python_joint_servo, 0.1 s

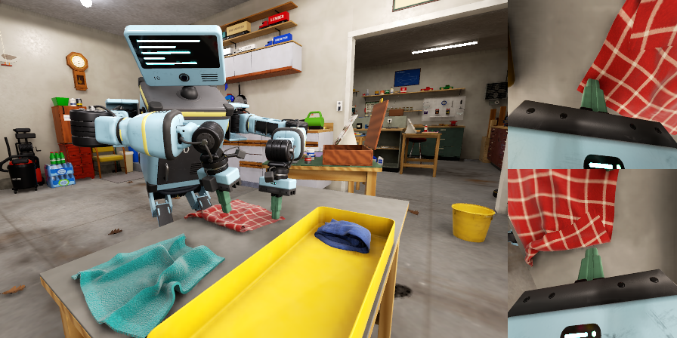R joints 121 22 -94 77 102 -77 -57, 577 -61 74, -11 25 -96, 94 35 -1, 0. L joints 114 27 -92 84 83 -76 -11, 582 111 14, 4 -10 -99, -93 -36 0, 0. Torso joints 295. Base. Camera 1165 -348 302, -83 54 -18, 55 84 -2
right.servo_j([2.117, 0.381, -1.635, 1.351, 1.781, -1.337, -0.995])
right.gripper.move(0.000)
left.servo_j([1.997, 0.464, -1.614, 1.466, 1.452, -1.332, -0.196])
left.gripper.move(0.000)
torso.move(0.295)
base.move(0.000, 0.000, 0.000)

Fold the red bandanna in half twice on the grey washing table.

right.servo_j([2.117, 0.380, -1.635, 1.349, 1.781, -1.338, -0.995])
left.servo_j([1.992, 0.484, -1.613, 1.479, 1.449, -1.329, -0.203])
